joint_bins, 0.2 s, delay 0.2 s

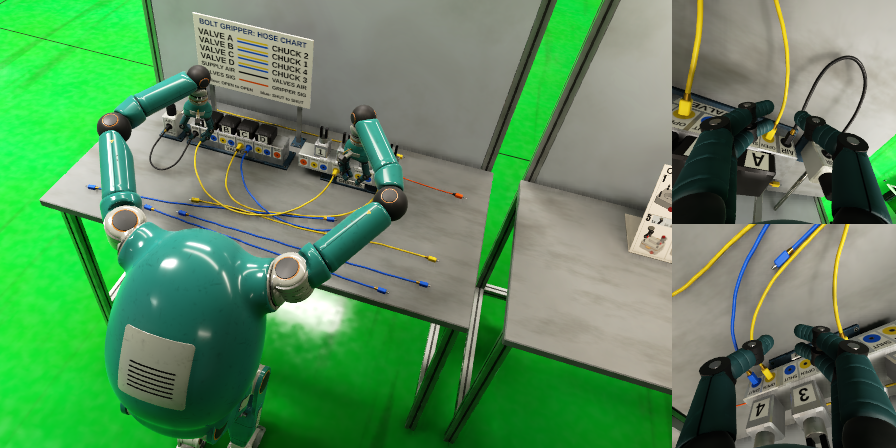R joints 134 70 -82 76 108 -102 -30, 588 -266 129, -2 2 -100, 40 92 0, 22, tips 0 -20 145, 12 19 146, -12 20 147. L joints 133 68 -82 73 99 -105 -33, 605 290 119, -1 13 -99, -39 91 12, 22, tips 0 20 145, 12 -19 146, -12 -19 146. Torso joints 321. Base. Camera -707 -496 1293, 67 14 -73, 29 -95 8

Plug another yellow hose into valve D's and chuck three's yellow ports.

130 148 123 139 128 127 146 45 128 128 128 128 128 128 128 128 128 130 138 130 150 137 128 170 45 128 128 128 128 128 128 128 128 128 129 128 128 128
